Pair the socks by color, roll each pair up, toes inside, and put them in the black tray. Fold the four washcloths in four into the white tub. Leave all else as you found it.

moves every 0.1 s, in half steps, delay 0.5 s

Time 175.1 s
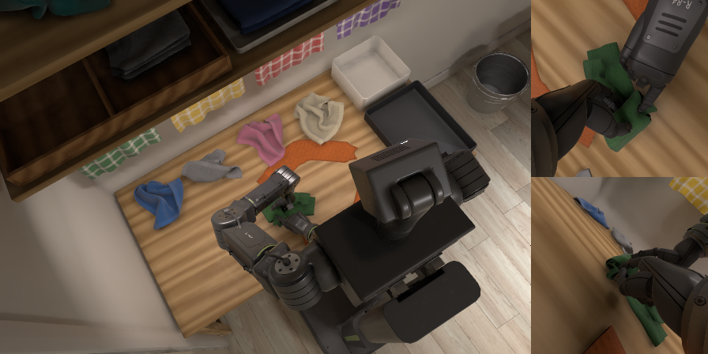C568 R489870351472593524429463560000t527565579i524592602m504534553r492532549l482531546e578798351 L479860364438572469436431468027t513481605i517441606m504441605r489441602l477439592e454771323

L480470485521498458500
L474476483521498458500
L468482482519498458500
L466490482519500458500
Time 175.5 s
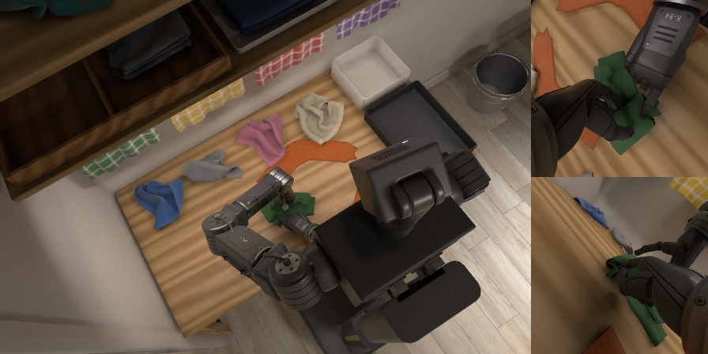C568 R490870351472593524429463560000t527565579i524592602m504534553r492532549l482531546e578798351 L480857365449583475426444462041t512488605i517434606m504434605r489433602l477432592e448769318

L468502482521498458500
L470514484521498458500
L475524487521498458500
L483530492523498459500
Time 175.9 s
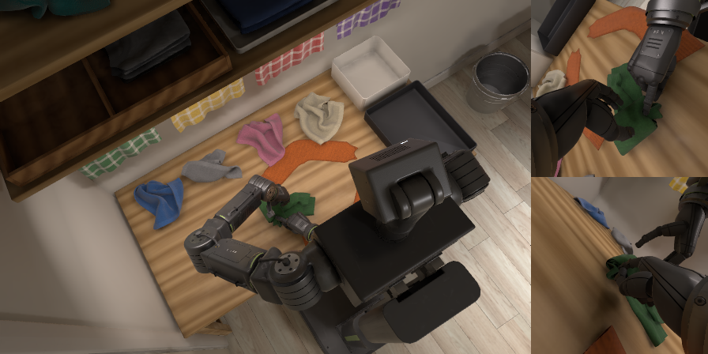C568 R489870351472593524429463560000t527565579i524592602m504534553r492532549l482531546e578798351 L478852364472595487416469456042t512488605i517433606m504433605r489433602l477432592e439765306

L491534495523498459500
L495536495523498459500
L497536496521500462500
L500536498518500468500
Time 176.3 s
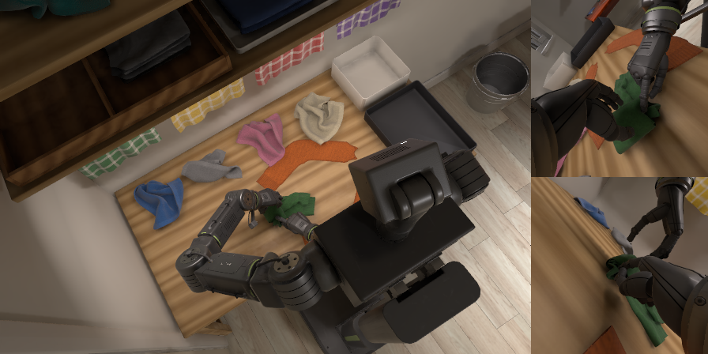C568 R489870351472593524429463560000t527565579i524592602m504534553r492532549l482531546e578798351 L473852361497600499412497453042t513488605i517433606m504433605r489433602l477432592e436766294

L502534500513498479500
L506530499
L504524499
L504518499
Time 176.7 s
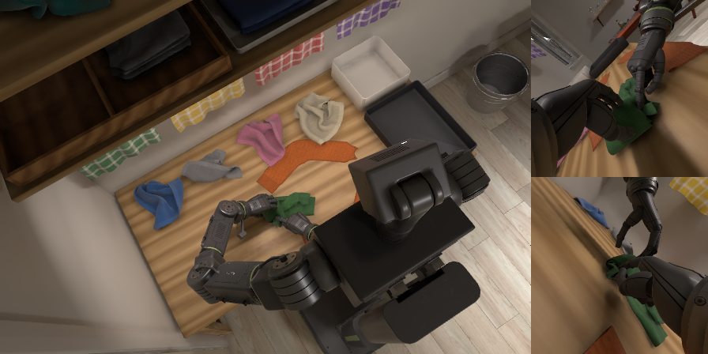C568 R489870351472593524429463560000t527565579i524592602m504534553r492532549l482531546e578798351 L470857360519598510414522453042t513488605i517433606m504433605r489433602l477432592e443776289

hold
hold
Li501500499
hold
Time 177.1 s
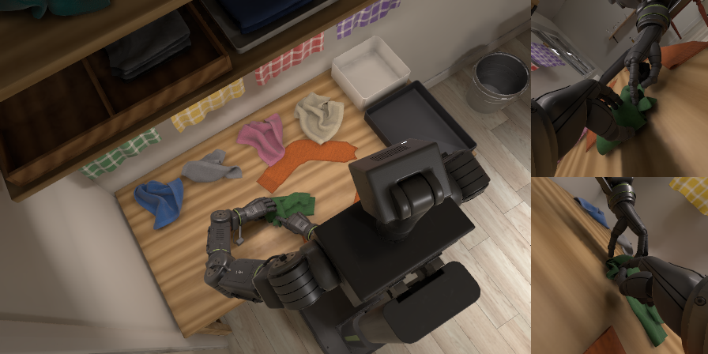C568 R489870351472593524429463560000t527565579i524592602m504534553r492532549l482531546e578798351 L471864360537591521421542456042t513488605i517433606m504433605r489433602l477432592e451783294

hold
hold
L506502501t500498500m500501500r500504500l500504500
L506504501t500492499i499504500m500503499r500506500l500505500
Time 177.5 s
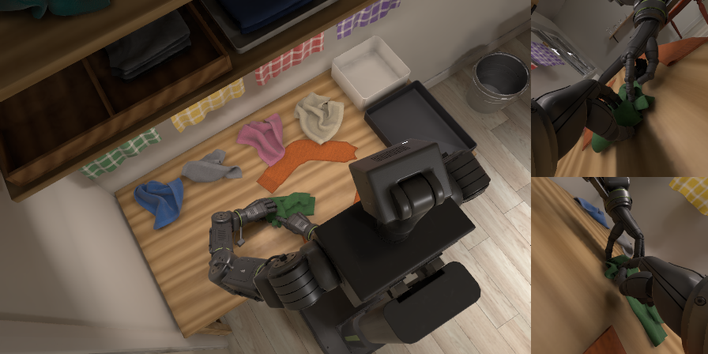C568 R489870351472593524429463560000t527565579i524592602m504534553r492532549l482531546e578798351 L471866360536591521421542456041t513487604i518433605m504433605r489433602l477432592e453784295

L508504501502502496500t501486498i499507500m500504499
L508502501505502491500t501486497i500508499m500505499r500503500l500503500
L508500503506500487500t501489498i500508500m500505500r500503500l500503500
L506502503508500485500t500492499i500507500m500505500r500504500l500504500
L503504504508500485500t500494499i500507499m500505500r500505500l500504500
L506500503510500483500t500494499i500507499m500505500r500505500l500504500
L510498501t501494498i500507498m500505499r500504500l501504500
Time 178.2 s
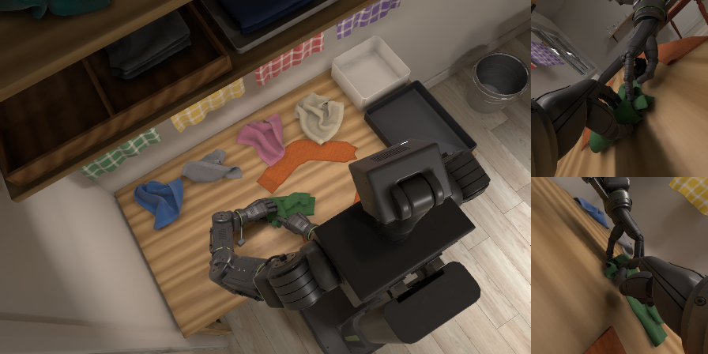C568 R489870351472593524429463560000t527565579i524592602m504534553r492532549l482531546e578798351 L471866360536591521421542456035t513483604i518435605m504435605r489437602l477436592e454784296

L512496501503500494500t501494498r500503500
L510498501t501494498i500506499m500504499r500503500l500503500
hold
Ri500501499 L506500499
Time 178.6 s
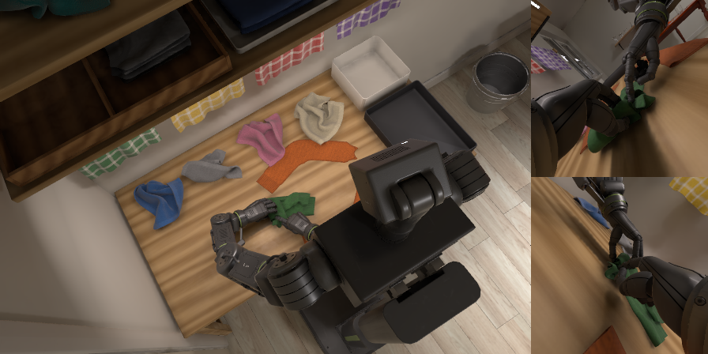C568 R489870351472593524429463560000t527565579i524592602m504534553r492532549l482531546e578798351 L472867361544587524424550458018t513471602i518441605m504440605r489441602l476440592e459785303

R502498500 L508500501t500493499i499506499m500503500r501502500l500501500
R504486499 L510500503
R507474495 Lt501493498m500504499r500502500l500501500
R518464486 L508494501t501492497i500507498m500505499r500503500l500502500
